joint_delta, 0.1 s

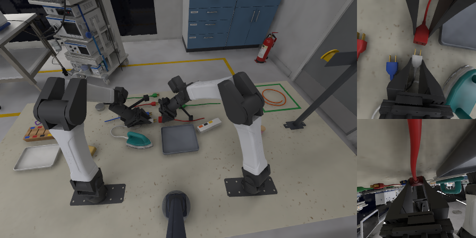R joints 35 33 94 22 49 -47, 406 49 20, -6 76 -65, -100 -8 1, 30. L joints 7 23 115 36 56 102, 403 123 19, 2 -57 -82, -100 -4 0, 23. Camera -85 -4 639, 62 -3 -78, -5 -100 0

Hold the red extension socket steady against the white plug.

R508509500483511520490 L501492513480500514490
